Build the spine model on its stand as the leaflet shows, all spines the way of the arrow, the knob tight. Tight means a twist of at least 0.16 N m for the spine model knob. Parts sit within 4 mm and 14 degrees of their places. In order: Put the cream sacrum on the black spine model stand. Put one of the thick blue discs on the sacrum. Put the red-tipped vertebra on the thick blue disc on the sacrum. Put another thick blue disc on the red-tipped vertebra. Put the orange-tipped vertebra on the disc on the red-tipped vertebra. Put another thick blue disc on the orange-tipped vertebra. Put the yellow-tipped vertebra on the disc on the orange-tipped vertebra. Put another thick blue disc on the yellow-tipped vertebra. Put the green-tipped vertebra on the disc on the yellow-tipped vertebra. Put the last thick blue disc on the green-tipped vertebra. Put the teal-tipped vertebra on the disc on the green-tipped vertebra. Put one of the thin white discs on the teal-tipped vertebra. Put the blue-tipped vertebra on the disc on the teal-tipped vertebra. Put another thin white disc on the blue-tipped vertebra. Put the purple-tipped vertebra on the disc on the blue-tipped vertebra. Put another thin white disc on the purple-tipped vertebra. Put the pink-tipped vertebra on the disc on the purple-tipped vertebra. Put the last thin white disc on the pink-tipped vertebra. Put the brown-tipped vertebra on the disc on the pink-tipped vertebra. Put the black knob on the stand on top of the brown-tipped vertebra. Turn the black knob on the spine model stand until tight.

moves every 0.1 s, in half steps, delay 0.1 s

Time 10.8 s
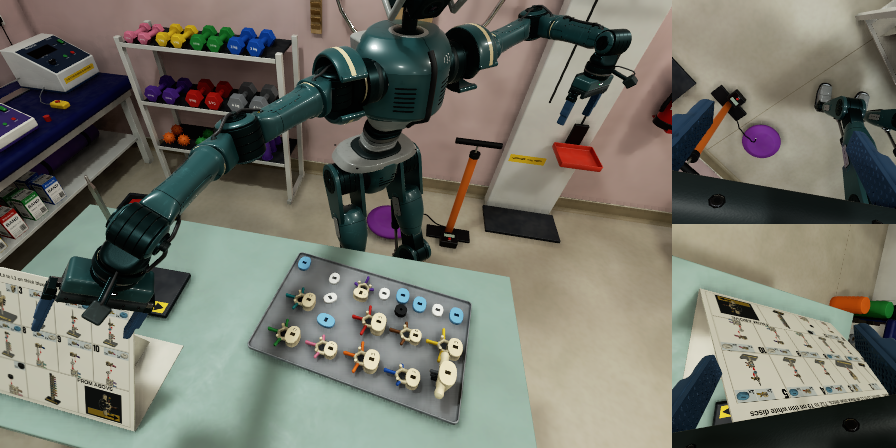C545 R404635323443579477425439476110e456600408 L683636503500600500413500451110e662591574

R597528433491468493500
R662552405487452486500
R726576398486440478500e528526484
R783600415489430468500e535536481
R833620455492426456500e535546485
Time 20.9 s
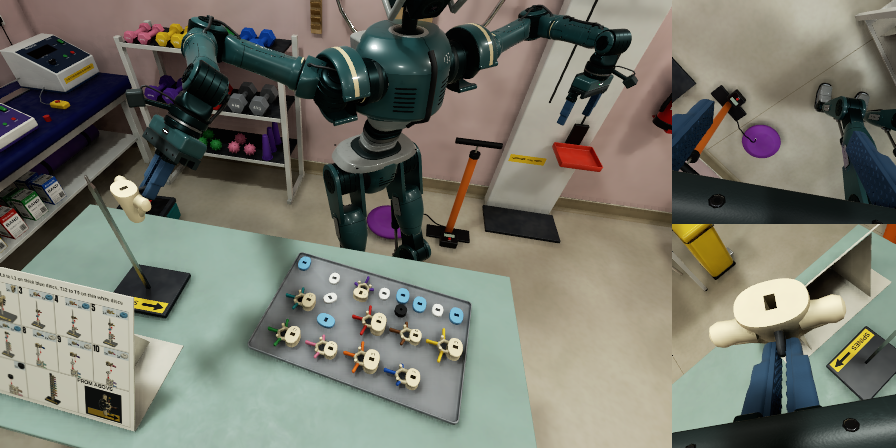C545 R416607375446568451433501574006e428577475 L684636503500600500413500451110e662591574

R414472523502560499500
R415476521500560500500
R419484519500560500500
R423488518499558498500
R435492515499552498500
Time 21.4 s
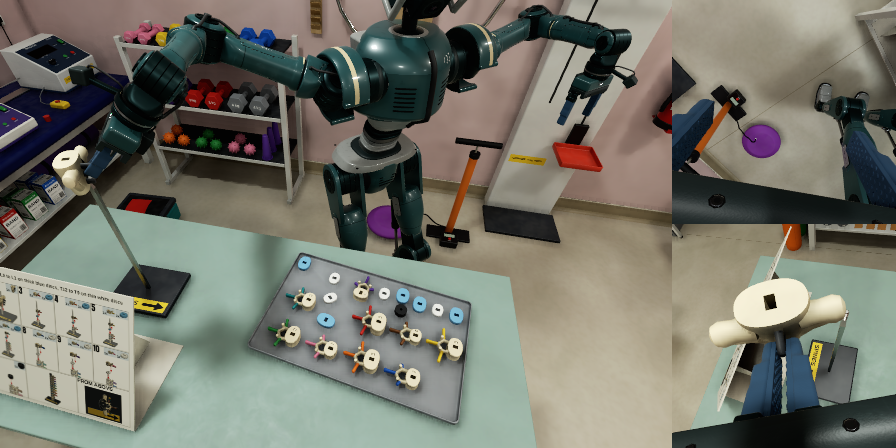C545 R391600382429570490487501599006e430573460 L683636503500600500413500451110e662591574

R446494512500542500500
R462496507501530502500
R476496506500520500500
R488498503500510500500
hold
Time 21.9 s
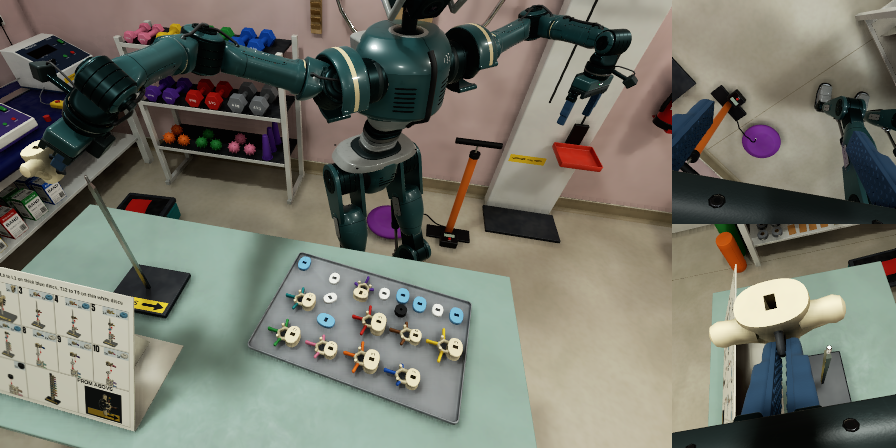C545 R380598384431571512518501598006e432574450 L683636503500600500413500451110e662591574

hold
hold
R506506508501500502500
R511514517
R514518522
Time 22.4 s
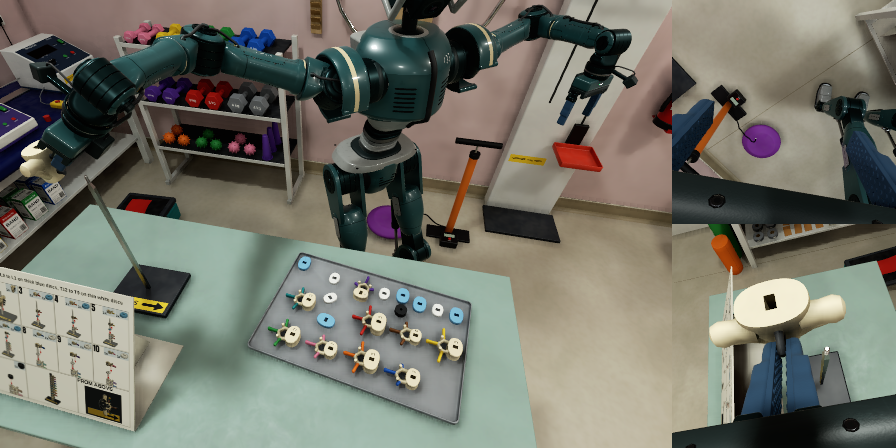C545 R381600385430570512518500598006e432574451 L683636503500600500413500451110e662591574

R513516521500502500500
hold
R503504503
hold
hold
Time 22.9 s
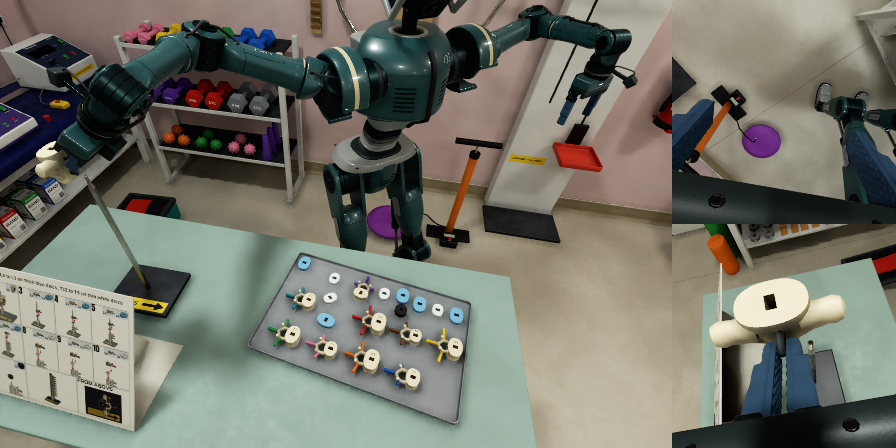C545 R383602388430570513519500598006e431573455 L683636503500600500413500451110e662591574

R511496515
R521496528e495498530
R521498528
R514504518500502500500
R508510508
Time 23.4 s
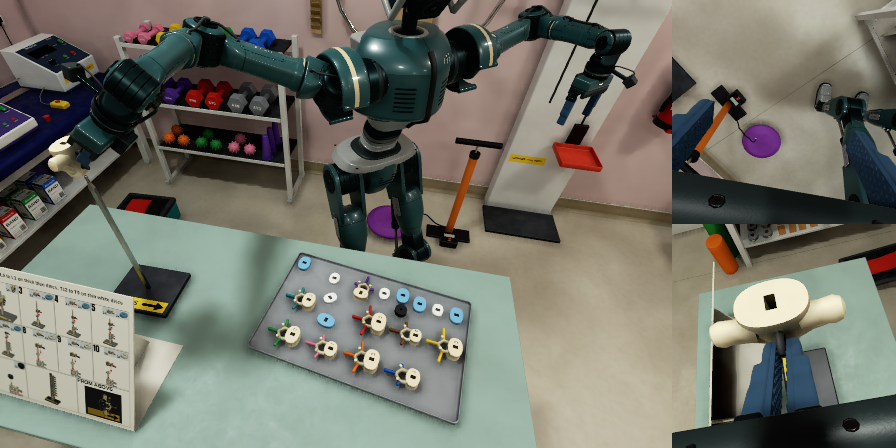C545 R387602393430570513519501598006e430573460 L683636503500600500413500451110e662591574

R503514503
R500516500
R500518500
R502522499
R502526499
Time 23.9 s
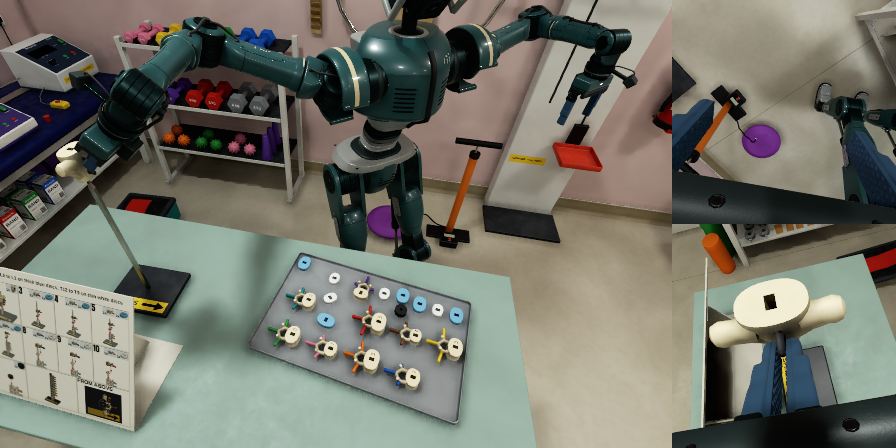C545 R387607394430570514520500598006e430574461 L683636503500600500413500451110e662591574

R500528500
R500530500
R500542500
R500560500
R500580500
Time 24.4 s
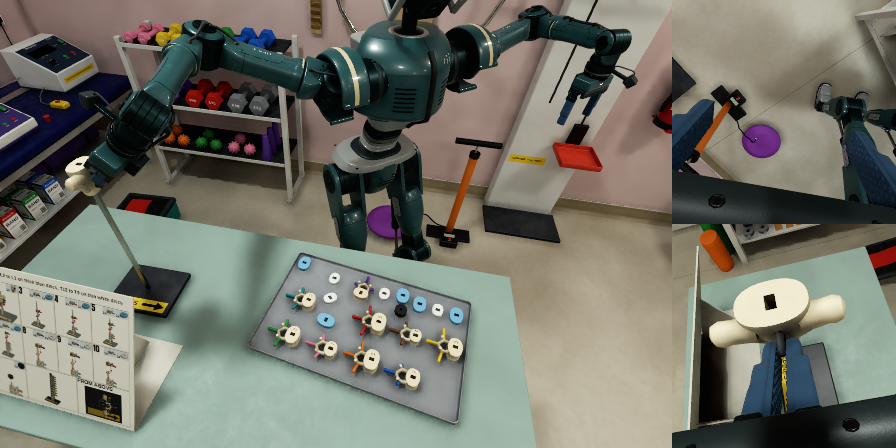C545 R387618394430570514520501598006e429576461 L683636503500600500413500451110e662591574

R500594500
R500602500
R502602499e495526483
R502602499e495528478
R502602499e498526475
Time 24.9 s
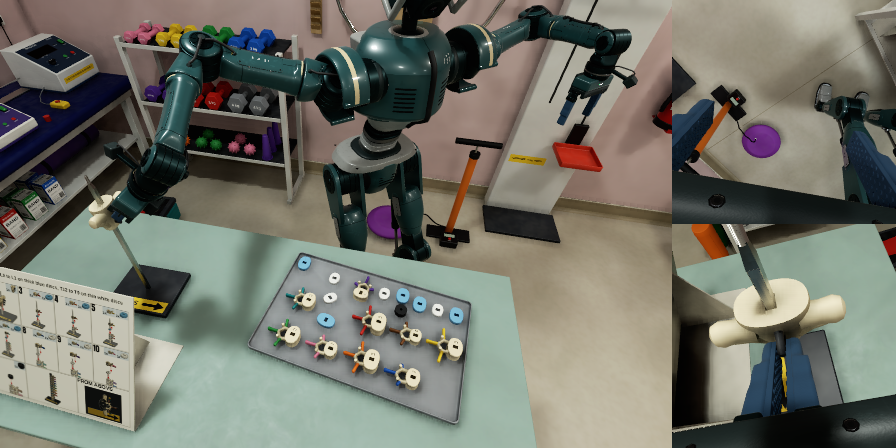C545 R387644393430570514520500598006e428581457 L683636503500600500413500451110e662591574

R500602500e500526470
R500602500
R502602499
R502602499
R500602500
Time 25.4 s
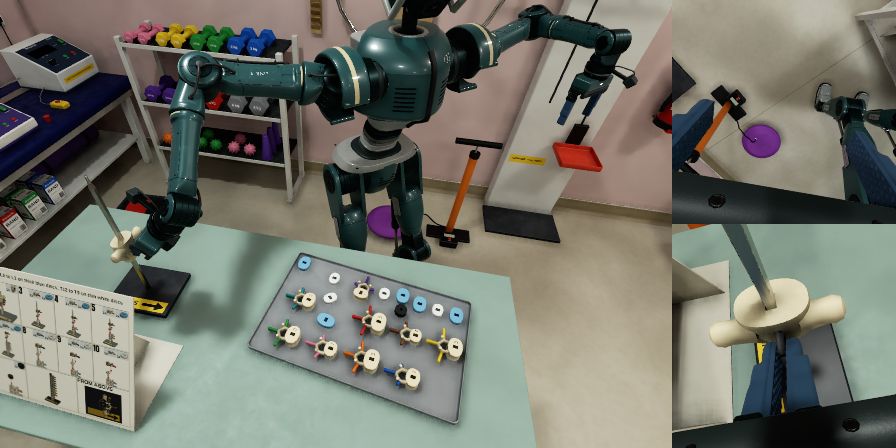C545 R387672393430570514520500598006e429589447 L683636503500600500413500451110e662591574

R502600499
R502596499
R502586499
R500566500
R500542500
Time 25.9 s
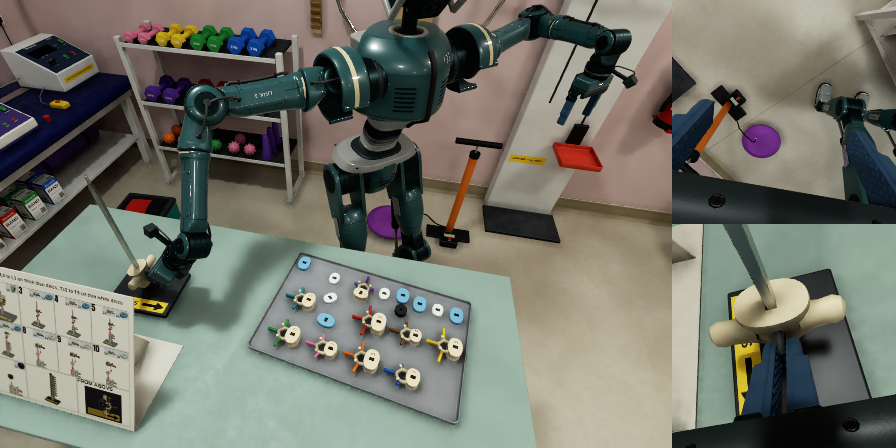C545 R386695393430570514520500598006e433601435 L683636503500600500413500451110e662591574

R502518499
hold
hold
R500500500500498500512
hold
hold
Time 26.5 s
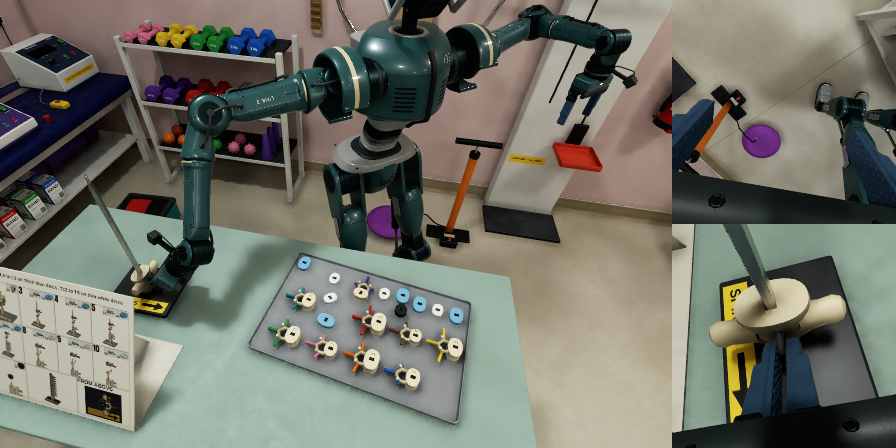C545 R387698393430570513519501598014e433602434 L683636503500600500413500451110e662591574

hold
R503498501500500500531
R516484497
R532468493
R548448490
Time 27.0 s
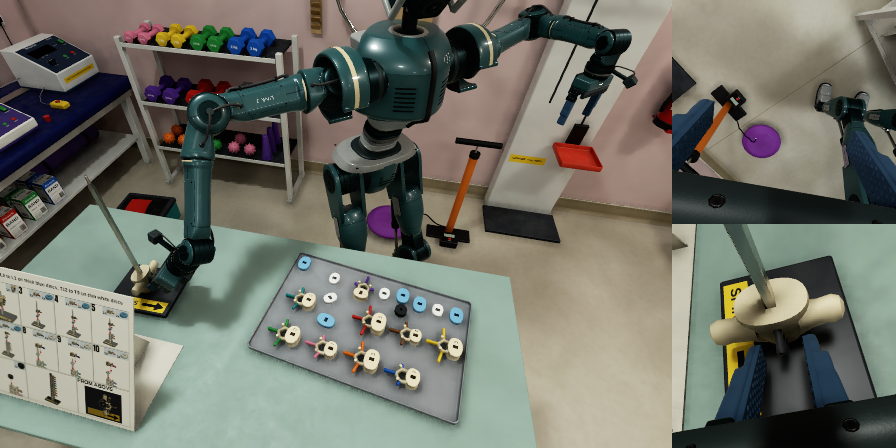C545 R389695393430570513519501598041e433600435 L683636503500600500413500451110e662591574

R558438488
R553444491
R540460492
R520480496
R506494500
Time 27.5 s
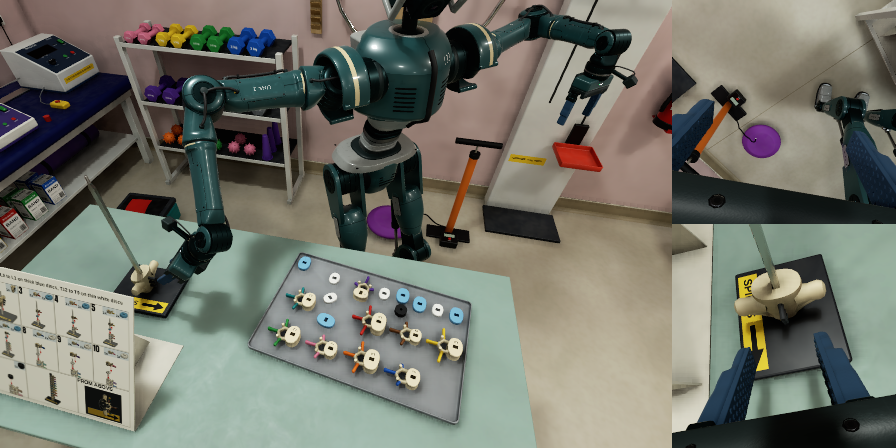C545 R401683390430570513519501598049e431595439 L684636503500600500413500451110e662591574

hold
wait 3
R502500499502498499500
R507502497503492497500
R516506497508484492500
R523508497513474490500
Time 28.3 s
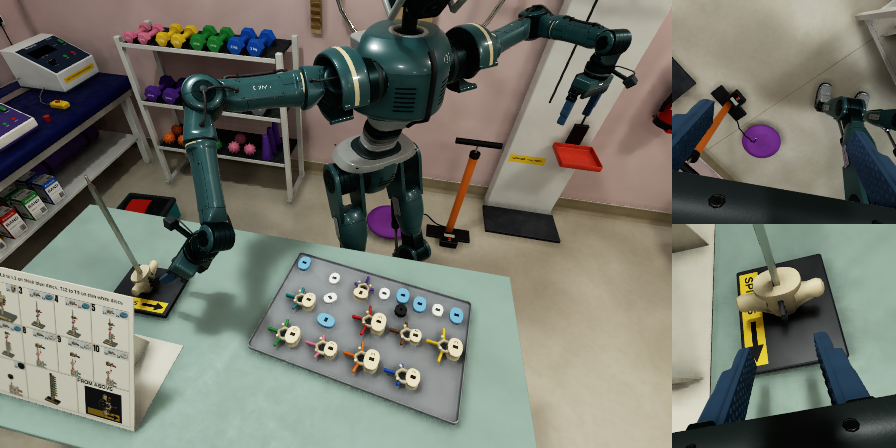C545 R402683390431571512515499599049e431595440 L683636503500600500413500451110e662591574

R533512495517466489500
R542514495521456487500e502486499
R551514498524448485500e504476498
R563516499527440482500e507472495
R574518499531434480500e507474495
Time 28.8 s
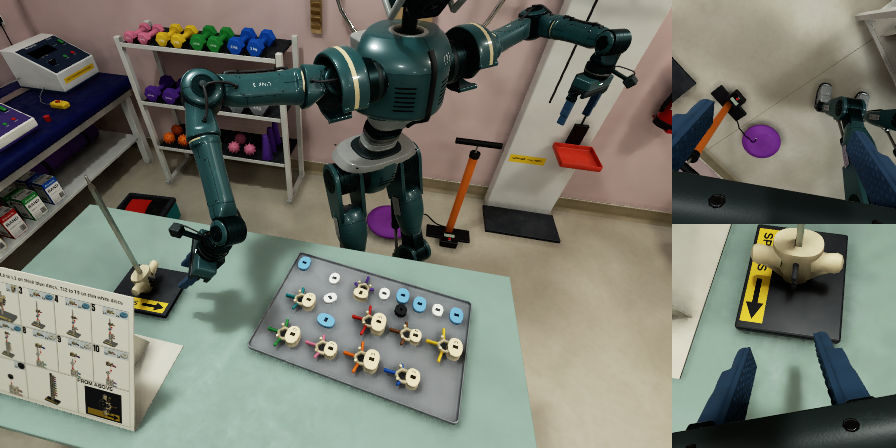C545 R413686389437578500476481595049e431590440 L683636503500600500413500451110e662591574

R582518504532430482500e511472489
R593518510531424480500e512470488
R602518520533420480500e512472488
R608516528533418480500e515472485
R611518536531418480500e517474480
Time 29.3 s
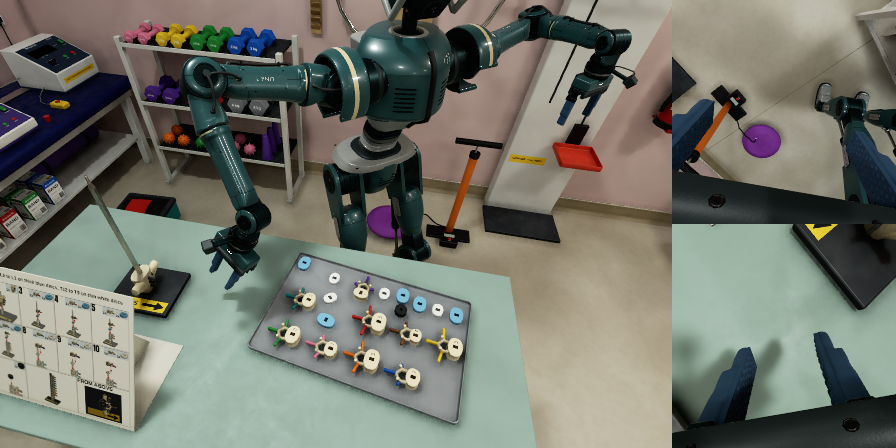C545 R434690390454588488424468556049e434584437 L683636503500600500413500451110e662591574

R610516545528420479500e520476476
R609514552528422479500e523478473
R603512558526428478500e522482475
R596508562524434479500e520486476
R584504560520442481500e518486477
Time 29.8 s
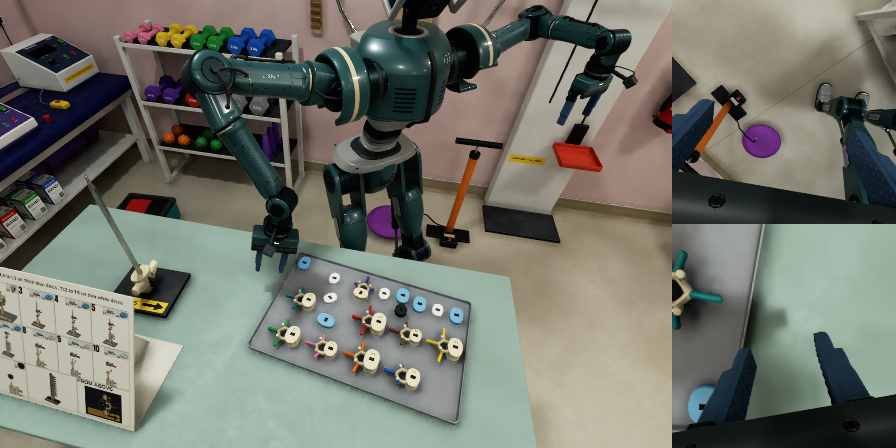C545 R466695404483598490405481477049e440578430 L684636503500600500413500451110e662591574

R569502555516450482500e517490480
R555500548513460484500e513494486
R542498537510470487500e511496489
R527500523506482493500e507498491
R514500512503492497500e505500496
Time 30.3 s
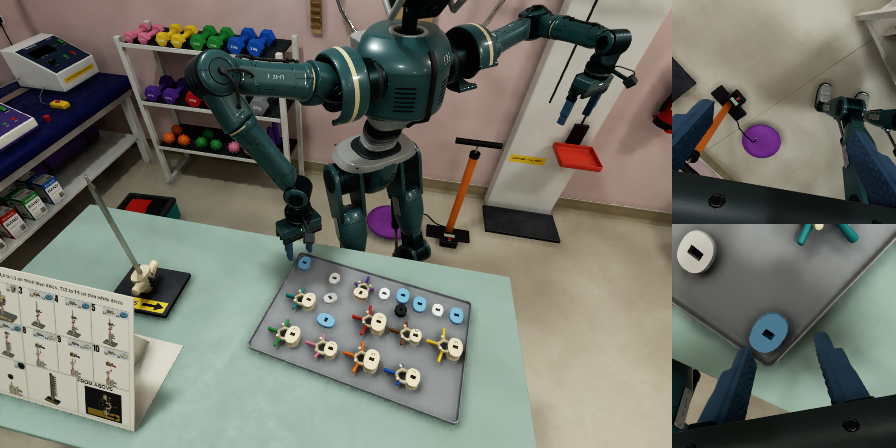C545 R481695416498600498419498441049e443577426 L683636503500600500413500451110e662591574

R504500505
hold
hold
hold
R502518499500502500500
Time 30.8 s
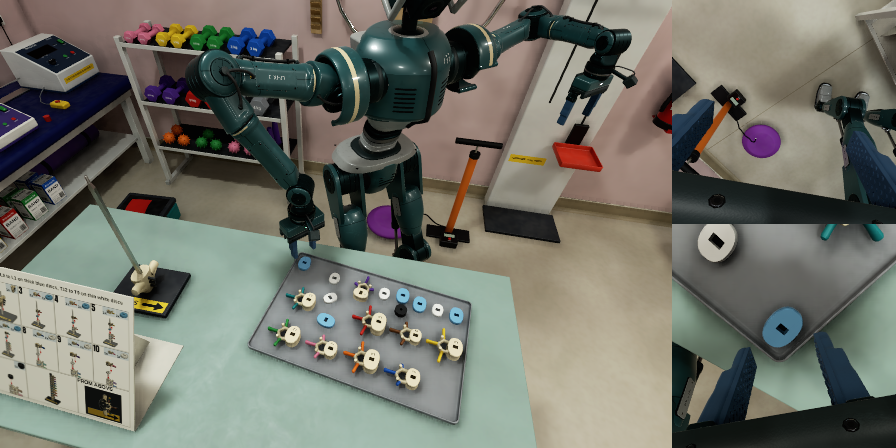C545 R482695417499600499420499439049e443577426 L683636503500600500413500451110e662591574

R502536499500504500500
R504546498500506500500
R503546497500506500500
R501540497500504500500
R500532500
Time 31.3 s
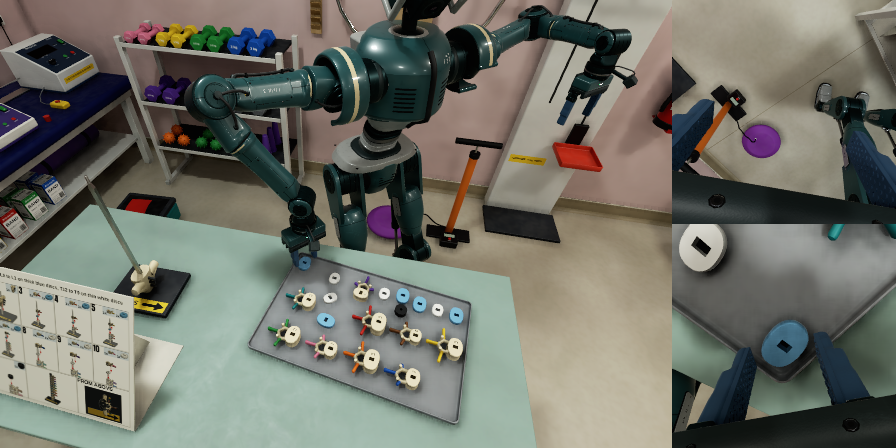C545 R483706417499600499418499443049e438592427 L683636503500600500413500451110e662591574

R502524499
R502520499
R500512500
hold
hold
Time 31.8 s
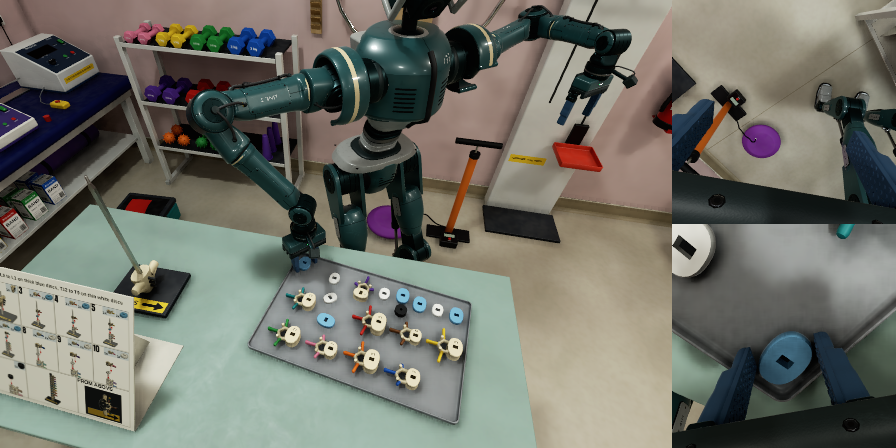C545 R483710417499600499418499443049e437597428 L683636503500600500413500451110e662591574

R500500500500500500497
R500500500500500500496
hold
R500500500500500500497
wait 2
R502500499
R507498491
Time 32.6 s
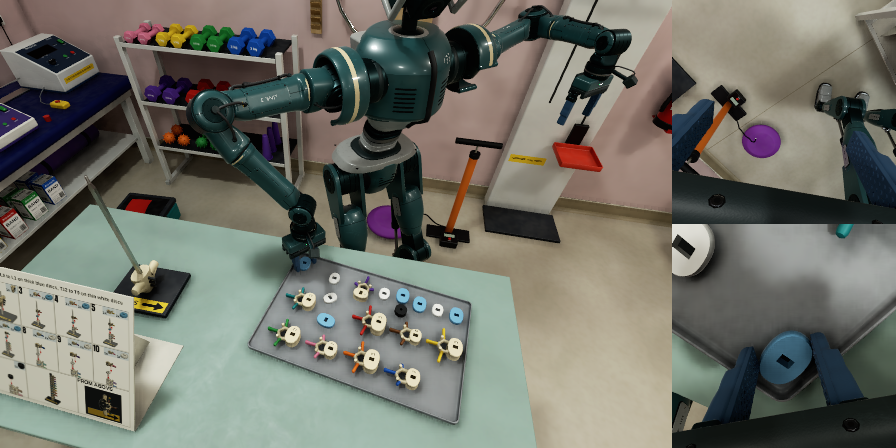C545 R483710417499600499418499443044e437597428 L683636503500600500413500451110e662591574

R510498483500500500496
R512500477500500500509
R512502477500500500514
R507502486500500500510
hold
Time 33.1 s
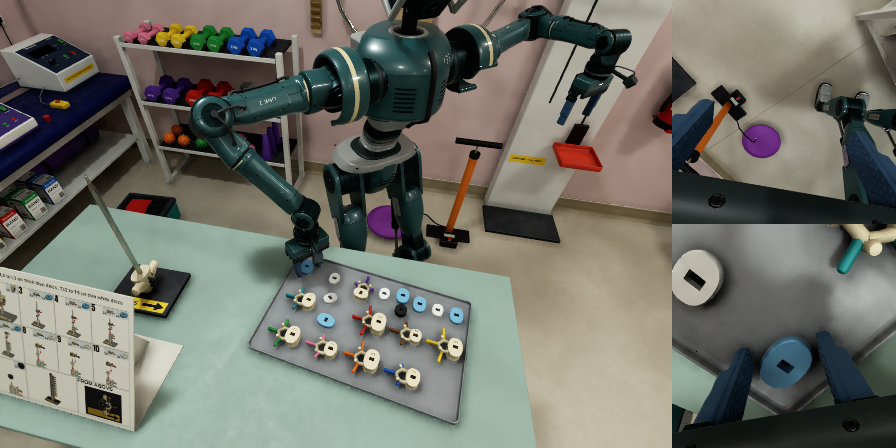C545 R486710412499600500418499443054e436602429 L683636503500600500413500451110e662591574

hold
R502496499
R500484500
R500468500
R500454500
R500448500
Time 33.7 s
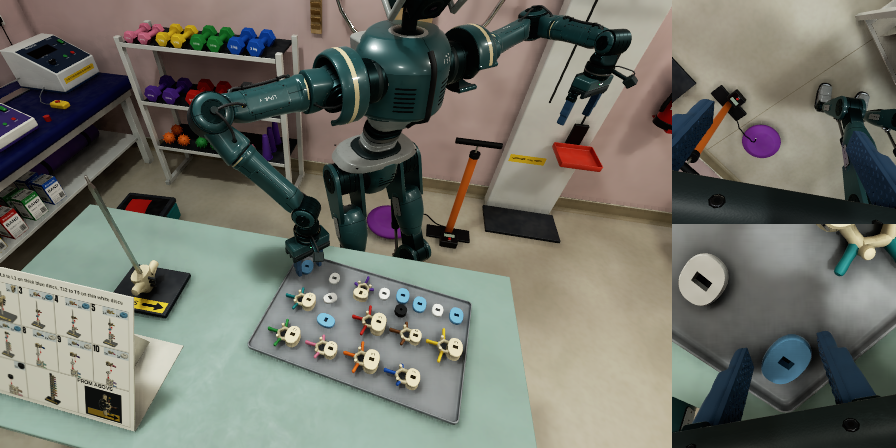C545 R486707412499600499418499443054e437598428 L683636503500600500413500451110e662591574

R500452500
R500464500
R500480500e511470495
hold
hold
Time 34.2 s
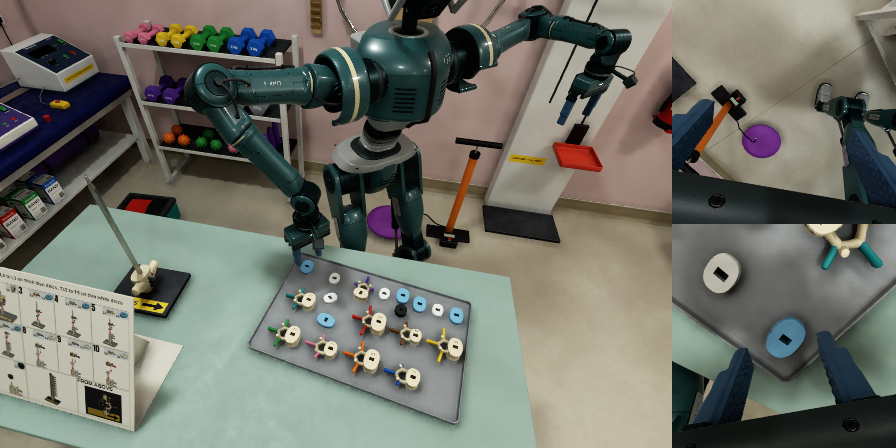C545 R486696412499600499418499443054e441583426 L684636503500600500413500451110e662591574

hold
R500500500500500500508
hold
hold
hold
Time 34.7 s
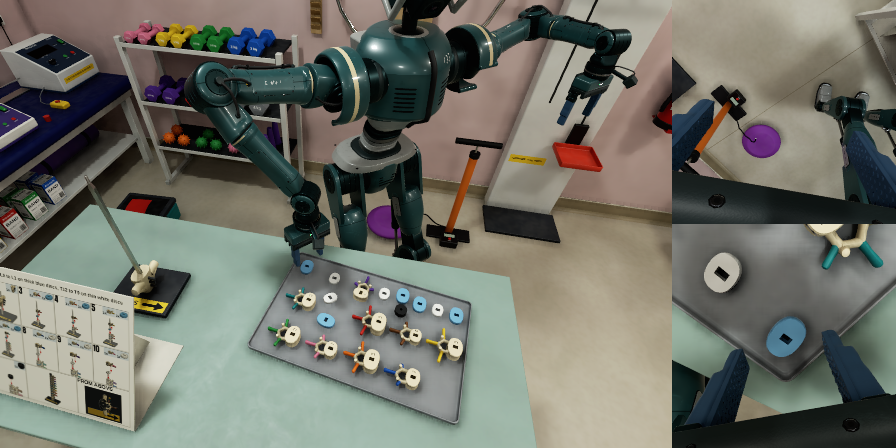C545 R486696412499600499418499443062e441583426 L683636503500600500413500451110e662591574

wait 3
R501502497498498496500
R501506493496494491500
R502510490494488485500e495498509
R505512487490484481500e490500513
R506512484487480475500e489498515
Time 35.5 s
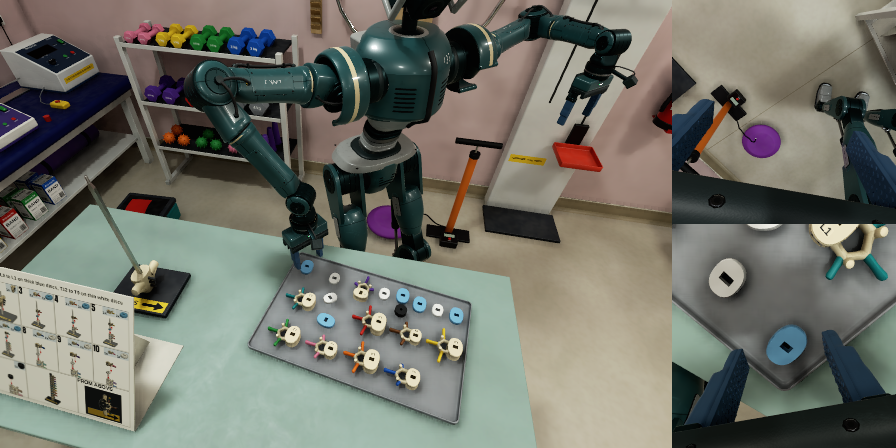C545 R486698411507600496422503438062e440583427 L684636503500600500413500451110e662591574

R505510485483474470500e490496517
R503506488480472469500e487496521
R501500493478470468500e489498520
R501496497475470467500
R500490504473470468500
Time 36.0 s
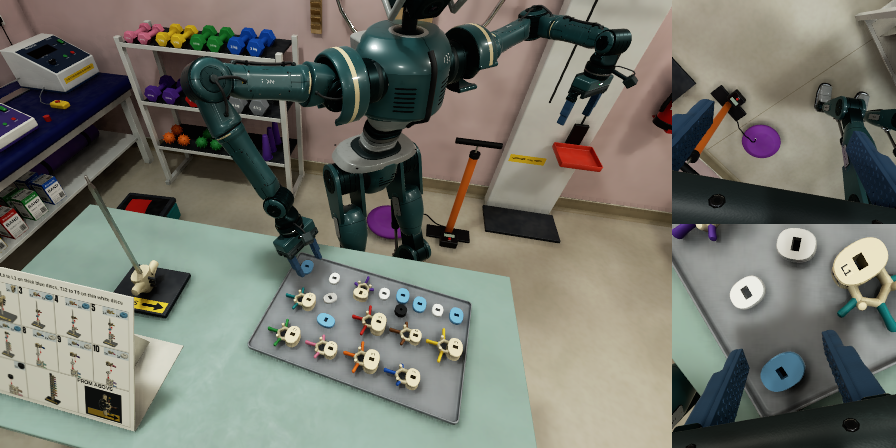C545 R487699408539591484444509418062e437582433 L684636503500600500413500451110e662591574

R500486511474470470500
R497482514476474473500
R497482519479478476500
R499482518482482479500
R498486516487486484500
